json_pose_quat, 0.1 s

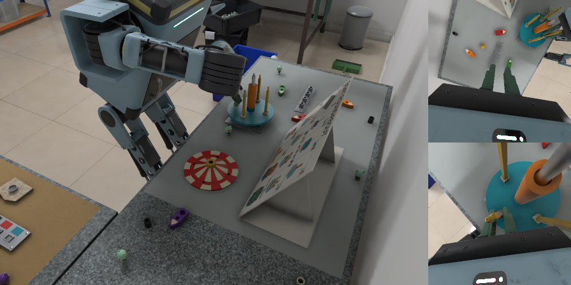R 289 85 868, 25 42 -87, 86 -50 1, 16. L 485 299 1127, 5 -25 -97, -98 -18 0, 20. Base. Camera 687 -847 1549, -35 66 -66, 88 47 0
{"right": {"position": [0.289, 0.085, 0.868], "rotation": [0.123, -0.838, -0.484, -0.220], "gripper": 0.016}, "left": {"position": [0.485, 0.299, 1.127], "rotation": [0.082, 0.762, -0.634, 0.098], "gripper": 0.020}, "base": [0.000, 0.000, 0.000]}

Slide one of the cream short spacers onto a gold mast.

{"right": {"rotation": [0.123, -0.838, -0.484, -0.219], "gripper": 0.030}}
